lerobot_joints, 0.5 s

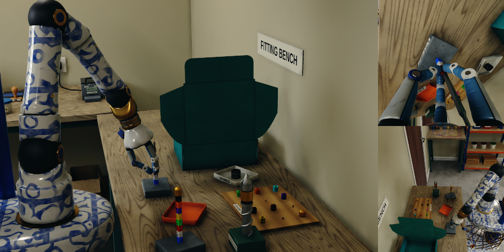R joints -71 10 -28 136 -27 24 70, 363 211 925, 35 -2 -94, 94 -3 35, 8, tips 0 -8 147, 12 6 147, -13 7 148. Torso joints 518. Base. Camera 180 -1390 1554, 18 94 -30, 98 -19 -3
{"j1.pos": -71.4, "j2.pos": 10.3, "j3.pos": -27.8, "j4.pos": 135.7, "j5.pos": -26.6, "j6.pos": 23.6, "j7.pos": 69.9, "grip.pos": 6, "thumb_x.pos": 0.0, "thumb_y.pos": -8.1, "thumb_z.pos": 147.1, "index_x.pos": 12.0, "index_y.pos": 6.0, "index_z.pos": 147.3, "middle_x.pos": -12.9, "middle_y.pos": 6.5, "middle_z.pos": 148.1, "t1.pos": 518.0, "forward.pos": 0.0, "left.pos": 0.0, "turn_left.pos": 0.0}

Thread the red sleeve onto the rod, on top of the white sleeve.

{"j1.pos": -71.3, "j2.pos": 10.5, "j3.pos": -27.8, "j4.pos": 135.8, "j5.pos": -26.6, "j6.pos": 23.2, "j7.pos": 69.9, "grip.pos": 9, "thumb_x.pos": 0.0, "thumb_y.pos": -8.3, "thumb_z.pos": 147.1, "index_x.pos": 15.0, "index_y.pos": 7.0, "index_z.pos": 147.3, "middle_x.pos": -15.9, "middle_y.pos": 8.5, "middle_z.pos": 148.1, "t1.pos": 518.0, "forward.pos": 0.0, "left.pos": 0.0, "turn_left.pos": 0.0}
